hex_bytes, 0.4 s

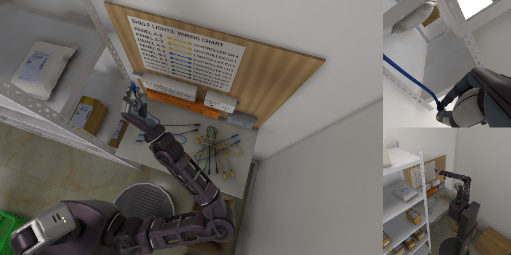R -155 495 279, -1 -37 93, -97 -21 -9, 1, tips 10 30 104, 13 49 106, 6 37 55, -8 35 49, -18 34 44. Base. Camera 1977, 1 94 33, 100 -1 0

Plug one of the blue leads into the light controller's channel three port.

800800800800800800FFF800800800800800800800800800800800800800800800800800800
